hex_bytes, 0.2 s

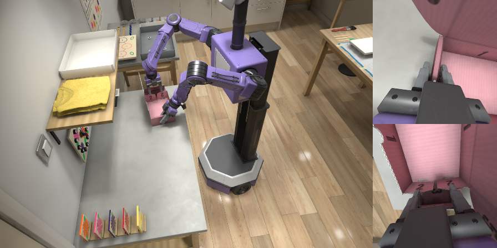R -267 1072 1267, 2 100 0, -95 2 -32, 66. L -215 1111 1044, -62 77 -19, -29 0 96, 28. Base. Camera 1150, -4 74 67, 100 6 0

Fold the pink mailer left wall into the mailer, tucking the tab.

8008008008008008004828037FE7FE7FE82180DE7E800800800
